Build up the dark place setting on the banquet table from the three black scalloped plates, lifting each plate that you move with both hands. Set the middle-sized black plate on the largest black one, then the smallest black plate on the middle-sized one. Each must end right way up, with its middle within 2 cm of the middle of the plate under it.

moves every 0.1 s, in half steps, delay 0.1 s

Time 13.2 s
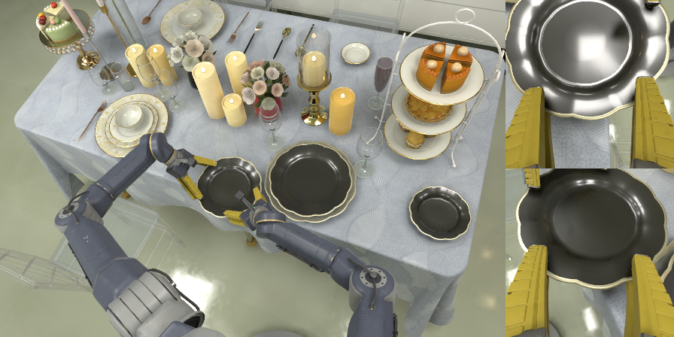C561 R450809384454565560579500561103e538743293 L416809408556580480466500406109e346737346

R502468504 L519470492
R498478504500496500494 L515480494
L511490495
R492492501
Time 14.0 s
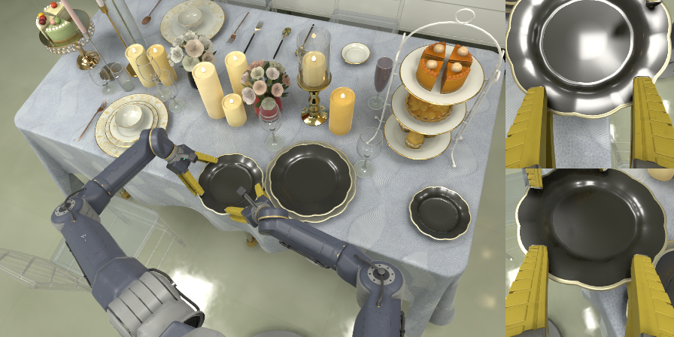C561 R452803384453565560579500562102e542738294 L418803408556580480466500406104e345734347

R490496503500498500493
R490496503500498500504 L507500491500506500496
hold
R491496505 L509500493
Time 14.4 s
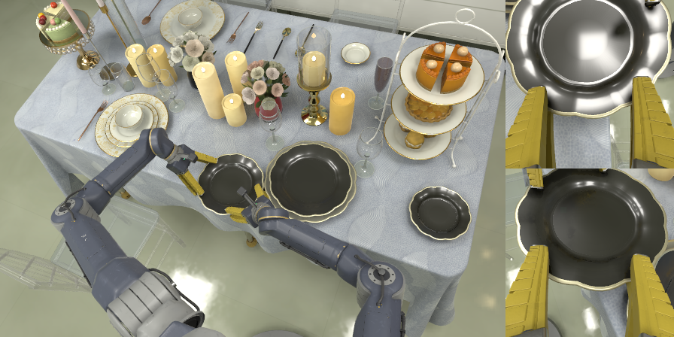C561 R452803384453565560579500562100e542739294 L418804408556580479466499406103e345734347

R495496505 L515498492
R503494506e499486508 L525496491
R517492506e511480505 L539494491
R531490508498496500500e522474505 L554494488500504498500
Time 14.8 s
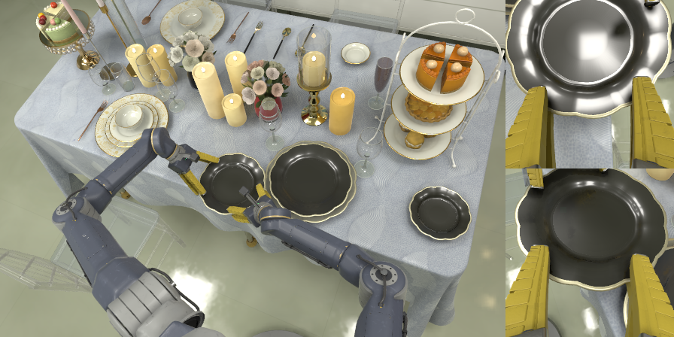C561 R456803384453565560579500562100e545738294 L422803408556580480466500406103e347735348

R550488506498494498500 L568492486500502498500
R562486503500494498500 L583492482500502498500
R576488501500492500500 L595490479500500498500
R581490500498490500500 L600492476500498498500e539538511
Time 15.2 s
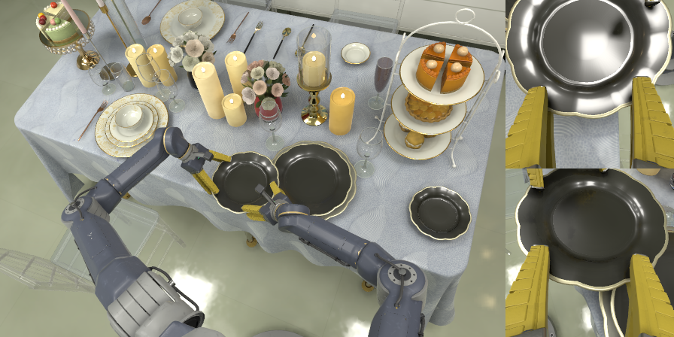C561 R471801384451565558576500564100e556730292 L436802407557580482470500405103e352739350

R566490500498490500500 L585494478e537536508
R546492501 L567494482500502498500e531528510
R534494502498494498500 L556496485500502498500
R530496502498494498500e471396541 L554498484500502500500
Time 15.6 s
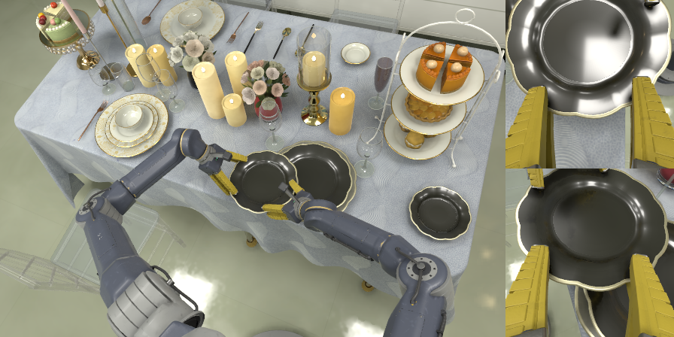C561 R485800383448565556574500568100e563717293 L450801405558580484474500404103e358745351

R534496506500494498500e437368557 L556498485500502500500
R539494507500492498500e429384552 L560498485500500498500
R543492507498492496500e446424534 L564500485500500498500
R545496509498492498500e480468512 L566500488500502500500
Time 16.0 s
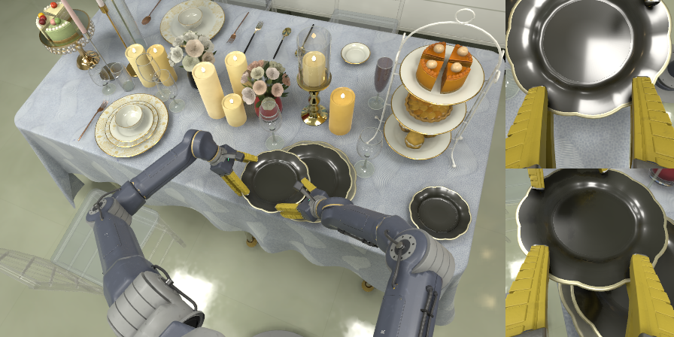C561 R497800384446565554571500571100e555697301 L460801404558580486477500403103e363750353

R553500512498492500500e504498498 L575502493500500500500
R562502517498492498500e517516490 L585504496500500500500
R566506522498494498500e517526490 L588506502500500498500
R563508528500494500500e509534491 L585508510
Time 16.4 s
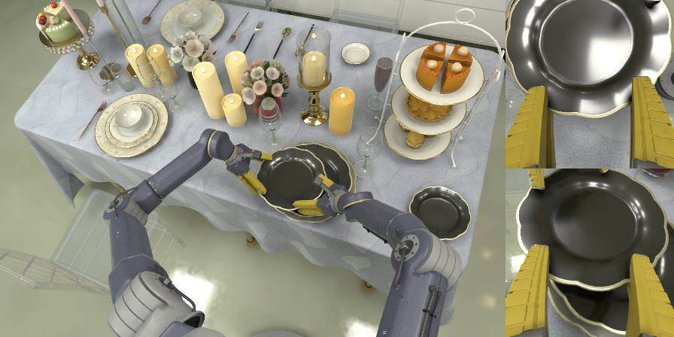C561 R512801386444565551568500574100e560700298 L475801405559580488481499402103e375756356

R553508530e498538496 L577508513502502500500
R541508529e492536499 L565508514
R523506525500498498500e488530503 L547506510
R508504519e485520504 L534504506
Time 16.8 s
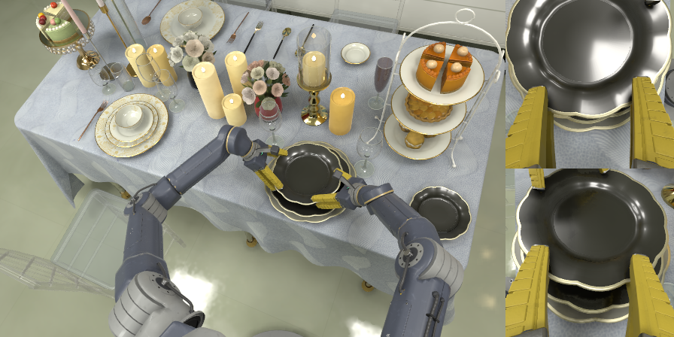C561 R524802392443565550566500575100e561707297 L487803410559580489483499401103e386758360

R497502512e485510506 L522502499
Re487504507
hold
R485498504
hold
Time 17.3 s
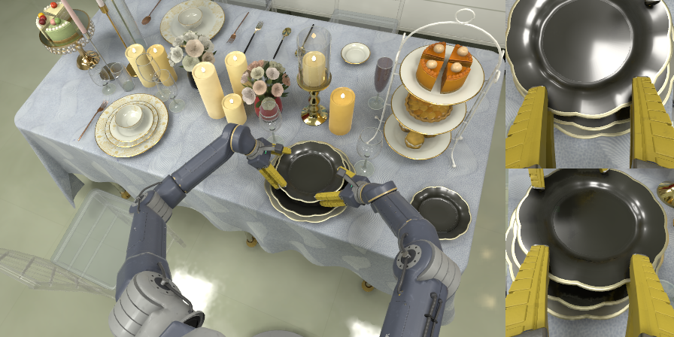C561 R525803392443565551567500575100e561709297 L488804411559580489483500402103e388759360

R485502504 L509502491
R483508504 L507508491
R481516504e490522501 L507516491
R483522504e490532499 L507524491
R484524502e488534499 L509526489
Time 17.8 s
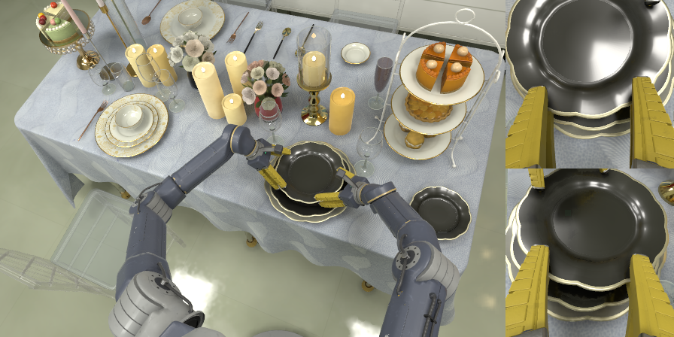C561 R525805393444565551567500575100e561713296 L488806411559580489483500402103e388760360

R485520504498498500510e486526500 L509522491500504500510
R488512501e492516501 L505512493
R495504495e502506498 L497504494
R499500494e509500495 L493500495
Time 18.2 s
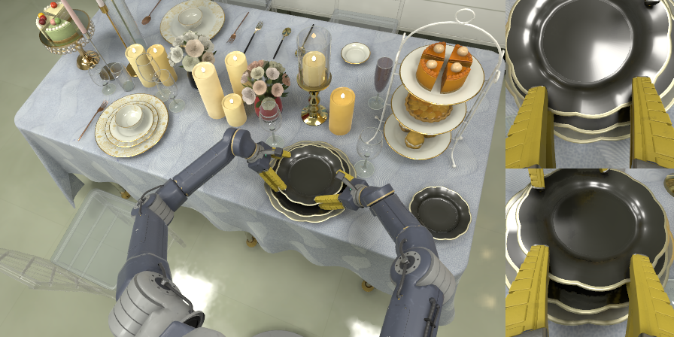C561 R525809392443565550566500575100e561717295 L487810411559580489483499402103e388761359

R503500494e509500495 L492500499
R505500495e509498495 L492498503
R507498493 L490498503502502500500
R514492488 L486498502
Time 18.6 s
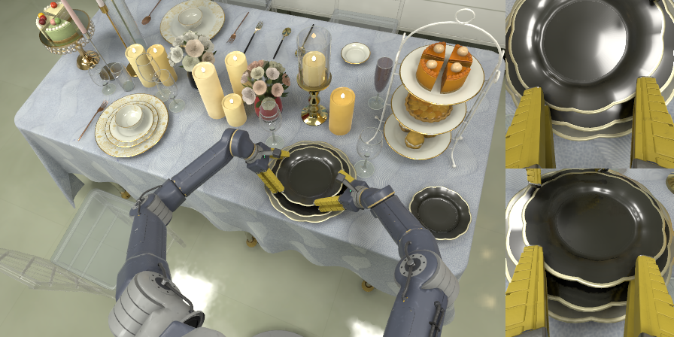C561 R525809391443565550566500575110e563717293 L486810410559580488481500402110e387760359

R525484479e543484479 L481496504
R525482479 L483496504
hold
L496500502
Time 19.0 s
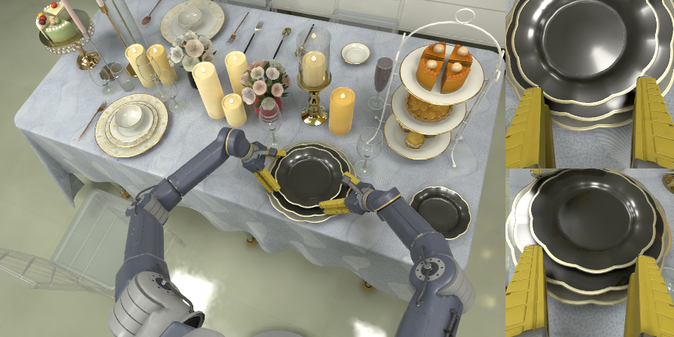C561 R529807387443566550566500575110e569715290 L483809411559580488481500402110e385759359

L498500500
hold
R502496496 L501496494
R505490491498502498500 L499486488500502500500
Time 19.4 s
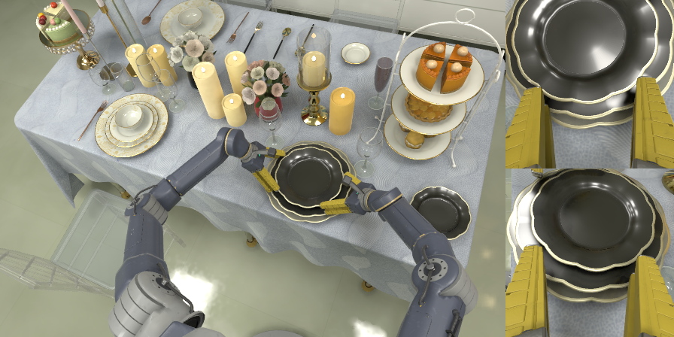C561 R529806387443566550566500575110e569714290 L482809411559580488481500402110e385759359

R518480480496506498500e534472484 L509474473500504500500
R532474468495506495500 L527464457500504502500
R558472455495508495500 L553462444500506502500
R575476448495508495500 L576466441500506502500e539512507
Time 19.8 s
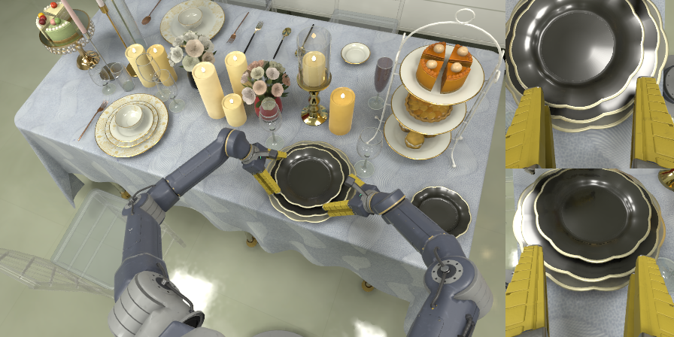C561 R535802382447569550569500573110e579705285 L486803404558580487478500402110e384758359

R589484446495508495500 L591474442500506502500e562520507
R595488449495506495500 L599480445
R592492451495506495500 L600486452500504500500
R592496453494506497500 L604492456500506500500
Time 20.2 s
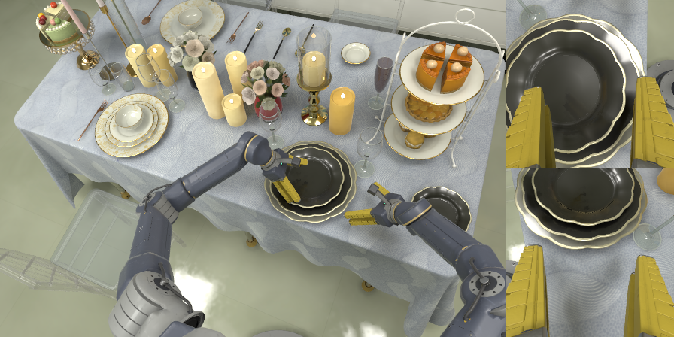C561 R553798371453572551573500568110e590698276 L506798392557581485475500403110e399762361

R596500455494506497500 L605494460e594516505
R596502457494506497500e540504448 L607498462500504502500e599516500
R594502459495506495500e543516443 L607500462e601512498
R596506459495506495500e539520444 L609502467502504500500e601506496
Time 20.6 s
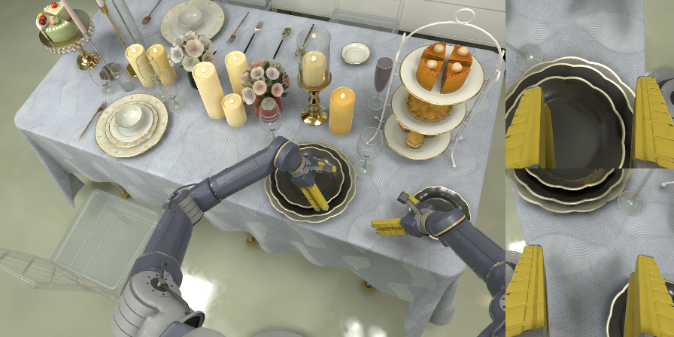C561 R574798361457575550576501565110e600698265 L528797384555582483472500404110e420765362

R593504463497506496500e530520451 L606504470502504500500e602502492
R593506465497506496500e525520459 L608506473
R593508467497506496500e521522462 L610508473500502500500
R592508469495506495500e516524470 L610510477502504500500
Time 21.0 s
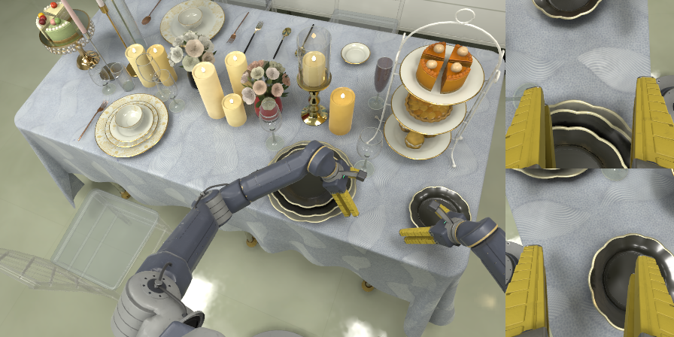C561 R594799354461578549579501561110e605702255 L552798377554582482469500405110e442764360

R590510470494506497500e508522481 L611512481502504500500e606470490
R590510474495508495500e503522490 L610514487502504502500e606460490
R581512481495508495500e499528494 L601514496502504500500
R570512488497508496500 L591516501500504500500
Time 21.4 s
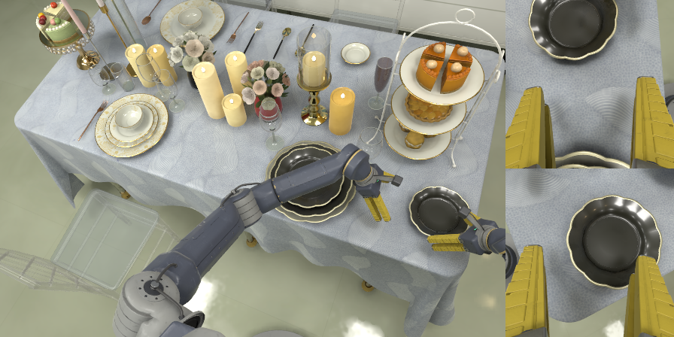C561 R613801348466581548582501557110e606708252 L576801374553583480466500406110e466757357

R553510494497506496500 L568514506500502500500
R532506500 L543510507
R514502502498502498500 L521506507502500500500
hold
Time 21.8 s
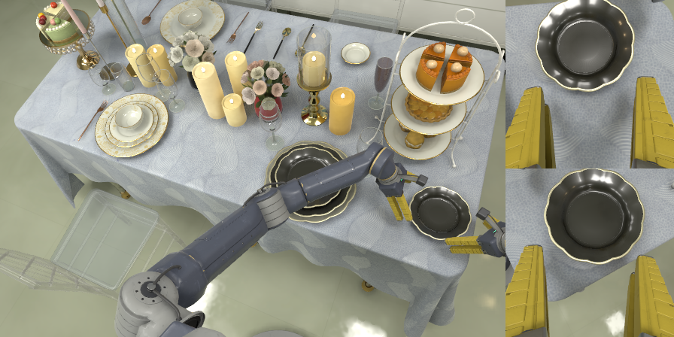C561 R623803347469582547584501555110e605711254 L588803375552583479464499407110e479751353

R502500500
hold
hold
hold
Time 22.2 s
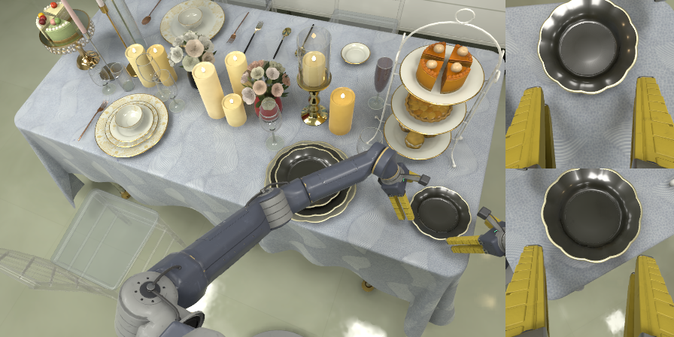C561 R624803347469583547584500554110e605711254 L589803375552583480464500407110e479751353

R498506504500500500492 L502506500500500500492
R495512505 L506512499
R493524511 L513522495
R492530517 L517530492
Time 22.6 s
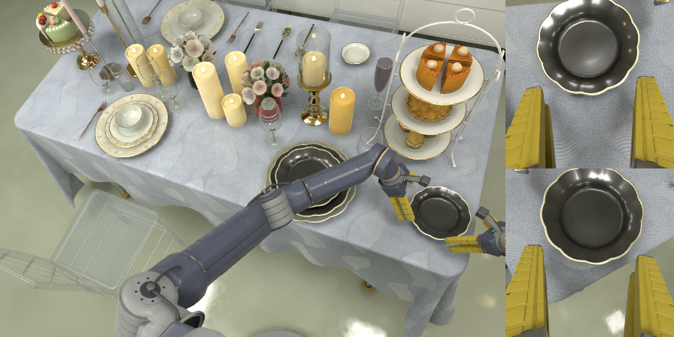C561 R623806348469583547584500554107e603714256 L590806375552583479464500407109e481751352

R487534521 L521534490
R488532517 L519532492
R490528515 L517528494
R492524513 L515522496
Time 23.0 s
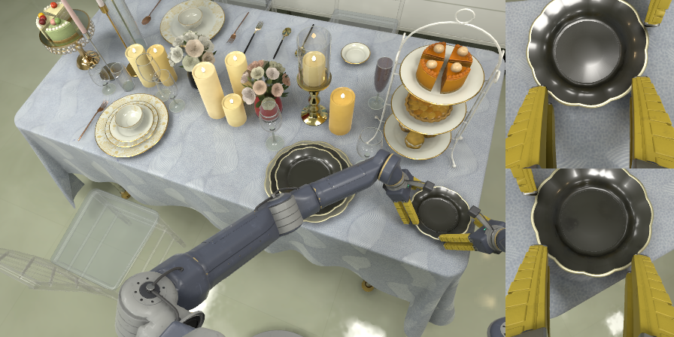C561 R620812352469583547584501554102e597721261 L594813373552583479464499407102e488749347

R490514515 L515512494
R492504515 L517504494
R490502517 L519502492
R490500517 L517500494
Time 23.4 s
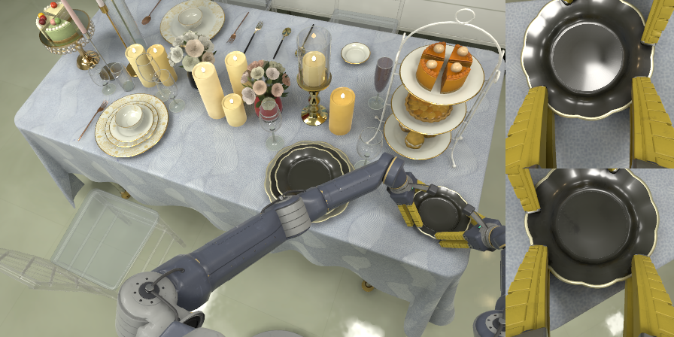C561 R619814354470583547584500554103e594724264 L597815372552583480464500407102e492746345

L515498492
R486500512
hold
hold
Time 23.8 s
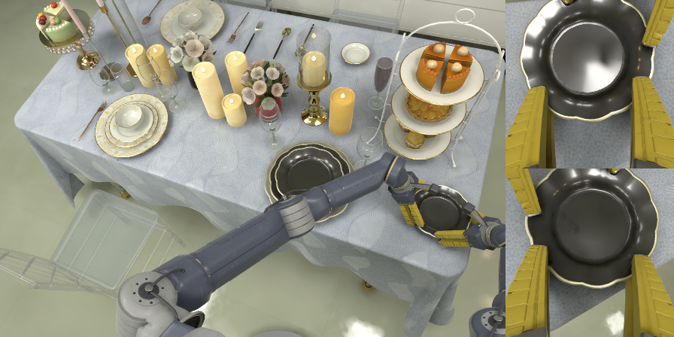C561 R619814355470583547584500554103e593725265 L598815373552583480464500407103e494745344

R485494510 L510492487500500498497
R485486510 L510484487
R483472510 L508470487
R481462508 L506460487
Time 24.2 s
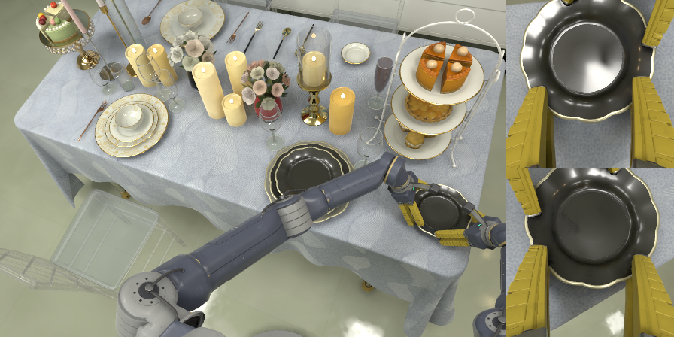C561 R619812355470583547584500554103e596721263 L598812373552583481465500406103e491747346

R475458509 L500456486
R471462509 L496460485498502500500
R471472509 L498470486
R477482507 L502480484
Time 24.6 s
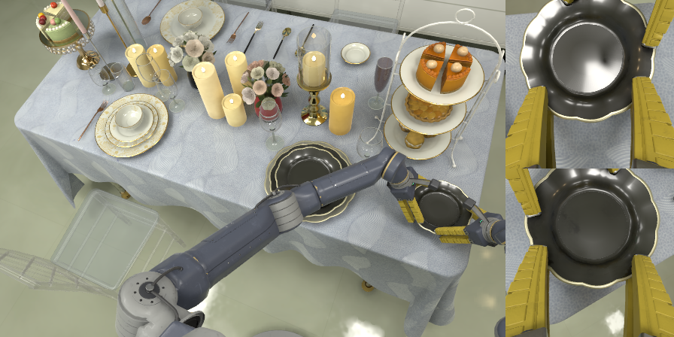C561 R617804355470583547584500553103e601712259 L595805372552583481464500407102e485748350

R481490510 L506488487
hold
hold
hold
R479498508 L504496484
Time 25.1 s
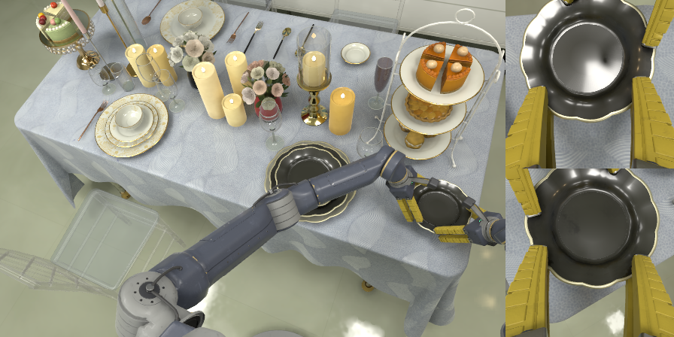C561 R616803355470583547584500553103e601711259 L594804372552583480464500407102e484748351

R469496506 L494494483e488518497
R453494503 L478492481
R437494503 L464492480
R419494502e508458499 L444492477
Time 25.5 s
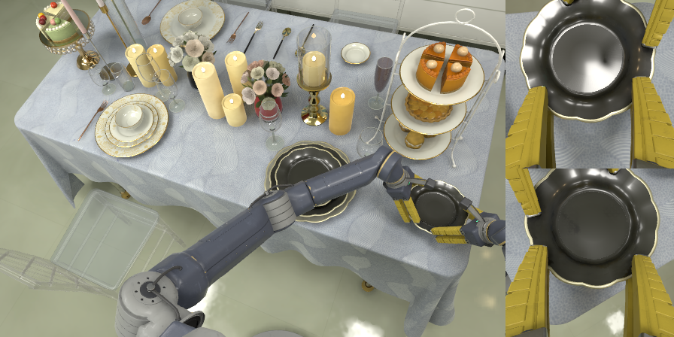C561 R611803354470583547585500553103e604707257 L590803372552583480464500407102e477753353

R403492503500496500500 L428490477498500500500
R390490507 L414488482498498500500
R382490512500494502500 L407490487498498500500
R379490520500494502500 L404490495496498500500
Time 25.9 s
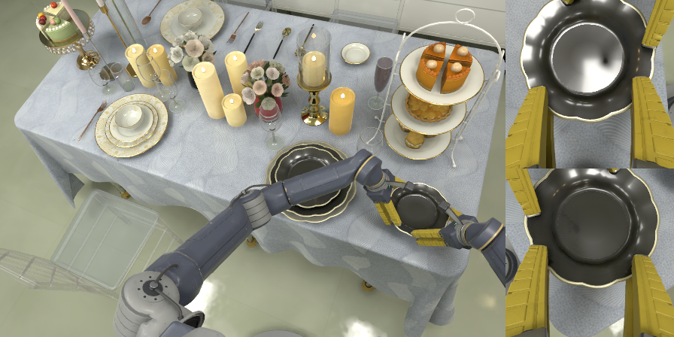C561 R594801353470583547584500554103e604698258 L572801370552583482466501406102e455761359

R378492526500494500500 L402492498498498500500e400522514
R379492532500494500500 L403492505498496500500e402518511
R381494536502492502500 L406494509e406510509
R382496542500492502500 L407496517498496500500e408502509
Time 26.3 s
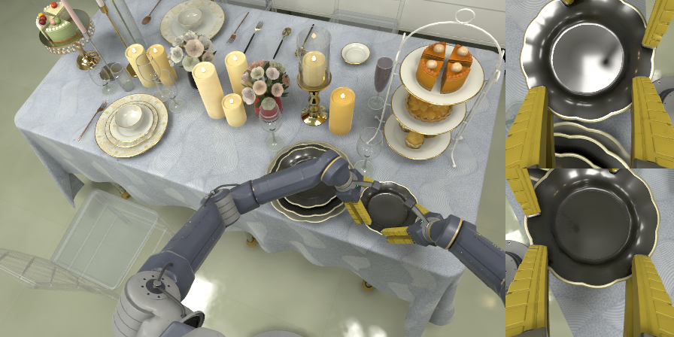C561 R571800356468583546582500557103e597691268 L549800373553583483469501405102e432764362

R384496547500492500500 L407496521498496500500e409498507
R385494555500492500500 L408496529498496500500e415494506
R388498557500492500500 L412500532498496500500
R392500564502494500500 L417500538
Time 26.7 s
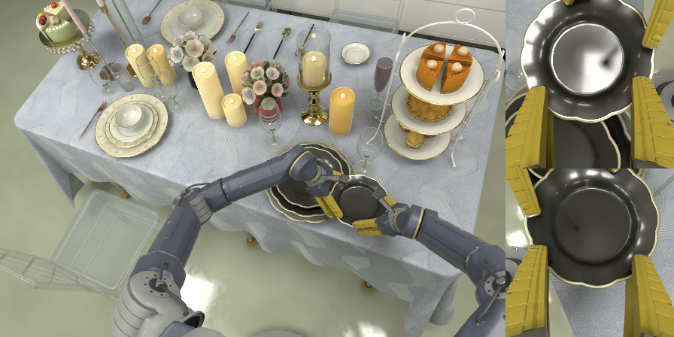C561 R550799365466583544580500561103e585689282 L527799381554583485473501404102e412763363

R393500570502494500500 L420502545498498500500
R398502577502494500500 L425504552498498500500
R404504581502494500500 L429504558500498500500e451484502
R414506582502494500500 L441506557500498500500
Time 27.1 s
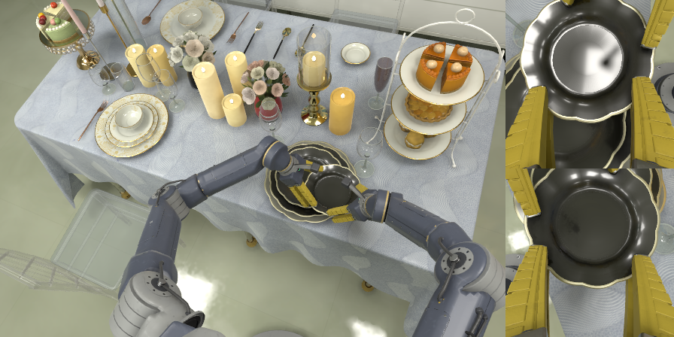C561 R532800378465583543578500563103e569694293 L508800394554583487476500403102e397758364

R426506578e429558538 L453508555
R440506567e441560525 L468508547
R453506557502498500500e447554520 L482506536500502500500
R465504540e458540513 L493506521
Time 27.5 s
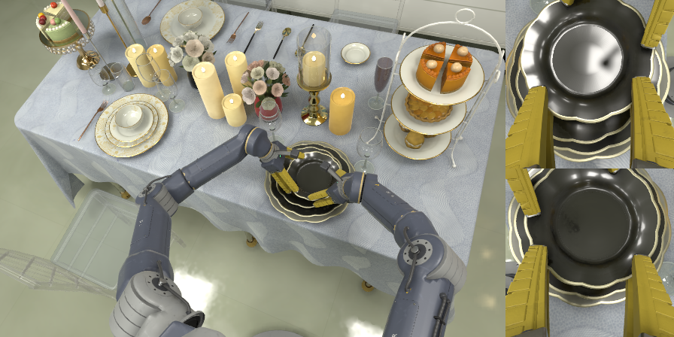C561 R521802392464583542576501565103e558705298 L497802407555583488478500403102e393755366

R472502529e469528510 L501504508
Re479516506 L508502497
hold
L514500488
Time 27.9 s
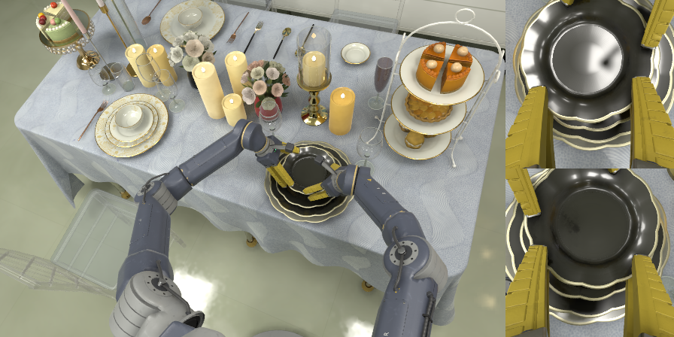C561 R519802396463583542576500565103e556709299 L495802411554583488478500402102e393754366

hold
R483500506 L514500488498502500500
R485506506 L514506488
R485512506e488520503 L516512488
R485520506e488532499 L516520488
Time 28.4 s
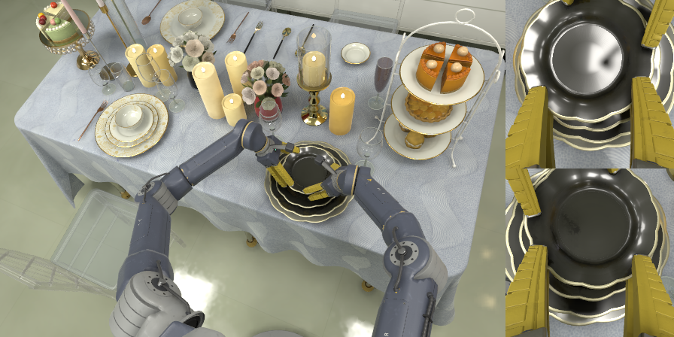C561 R519803396463583542576500565103e556710299 L495803411554583488478500402102e394754366

R485524506e486538498 L516524488
R485524504e486534498 L514524486
R485516504500500498506e486524500 L514518486500502500510
R488508501e492512501 L507510489
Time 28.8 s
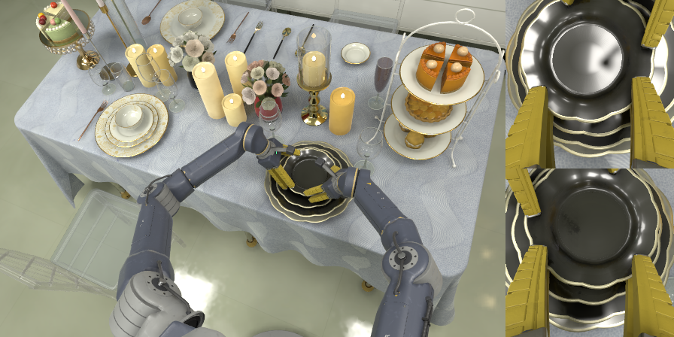C561 R519808396463583542576501565103e555717297 L495808411554583488478500402102e395756365

R490502499 L503502490
R494500497 L499500492
R497500496 L497500496
R505498495 L494498499500502500500
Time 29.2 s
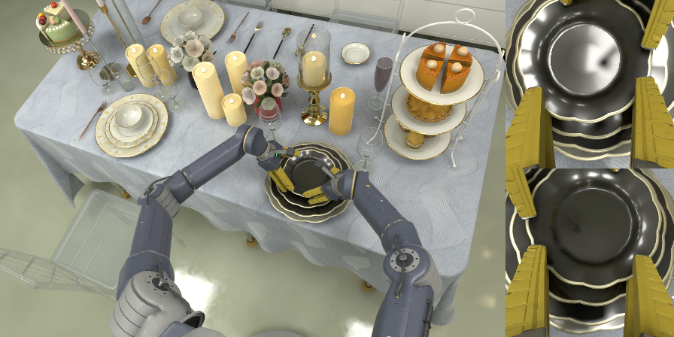C561 R518808396464583542576500565109e556717297 L495809410554583488478500402110e395757364

R507498493 L492496501
R512496487 L483496504
R512496483 L479496506
R511496489 L485496504
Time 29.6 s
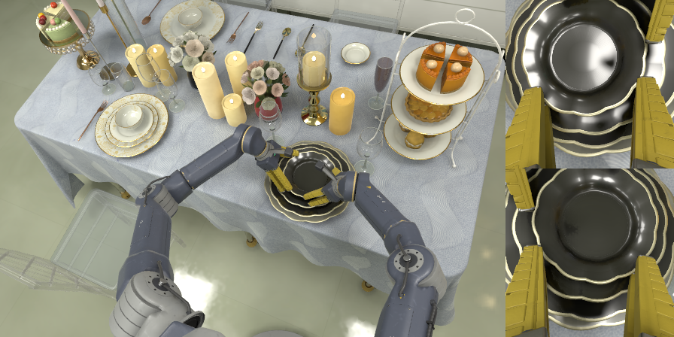C561 R520808394464583542576500565110e560715296 L492808410554583487477500403110e392755364

hold
hold
hold
R502492496 L496492500
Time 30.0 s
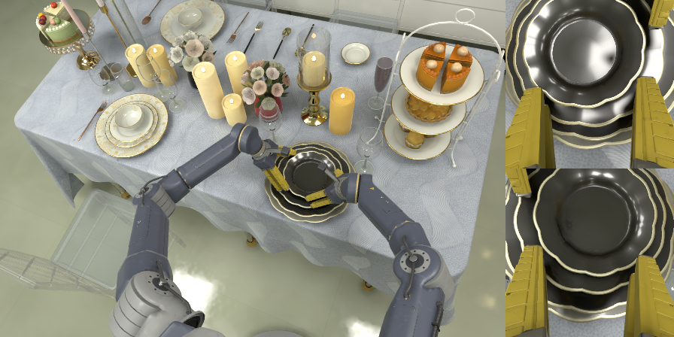C561 R521808393464583542576500565110e560714296 L491808411554583487477500403110e391755365

R505480491 L490480501
R509462479 L478462497
R510446467 L471448490
R508434451 L460436477
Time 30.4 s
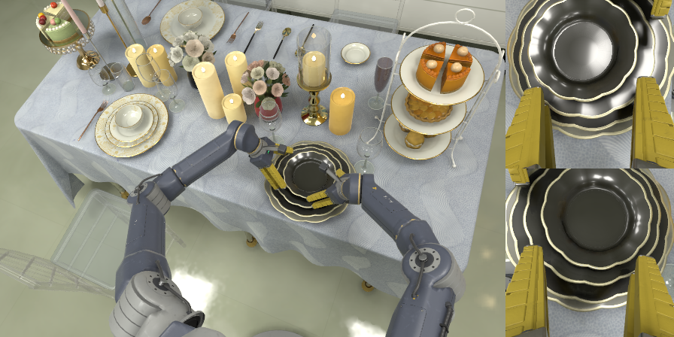C561 R522800388464583543576500565110e566705294 L487800410554583488477500403110e386751365

R502428436e543390481 L454430464e436466492
R493430427500498502500e530382481 L451428454e431466488
R487436422e516384482 L452434446
R486446428e504398486 L458446447
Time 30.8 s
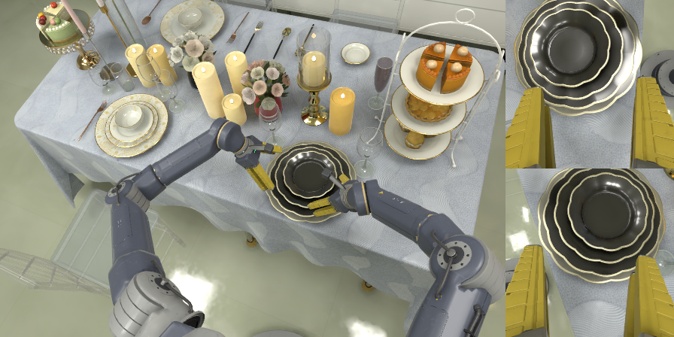C561 R522786374464583543576499565110e573680291 L477786401554583488478501403110e371743363

R487456440e493416489 L465458454
R489472458e491444493 L476474467
R491484473e495468495 L486484480
R495494487e498488498 L495492489
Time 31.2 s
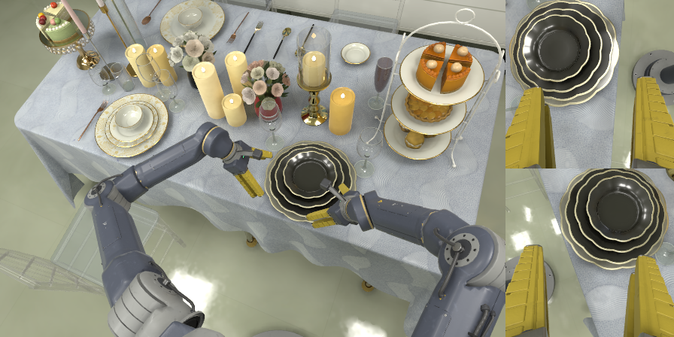C561 R520779364463583543576500565110e571666289 L472779393554583488477501403110e363738361

Re502498498
hold
hold
hold
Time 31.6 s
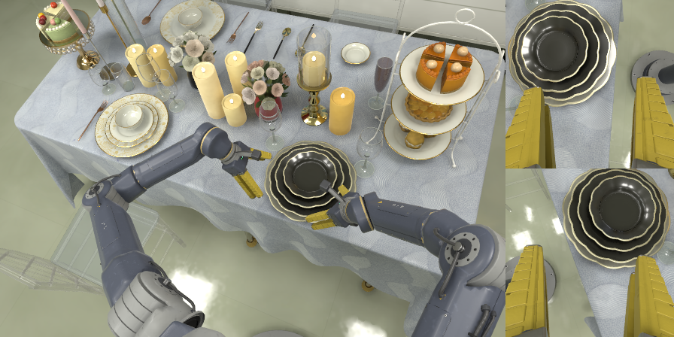C561 R519779363463583542576500565110e571665289 L471779392554583487477500403110e363738361

hold
hold
hold
hold
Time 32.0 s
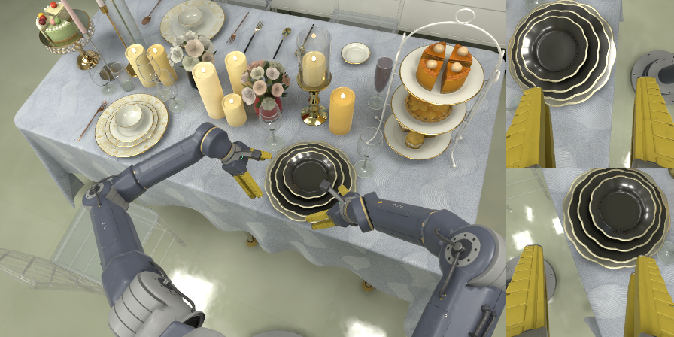C561 R519779363463583542576500565110e571665289 L471779392554583487477500403110e363738361

hold
hold
hold
hold
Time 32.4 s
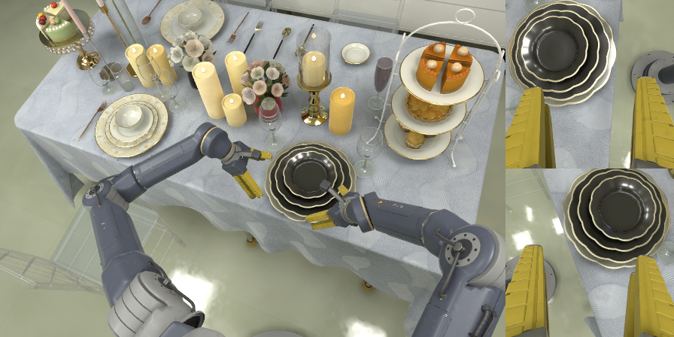C561 R519779363463583542576500565110e571665289 L471779392554583487477500403110e363738361

done
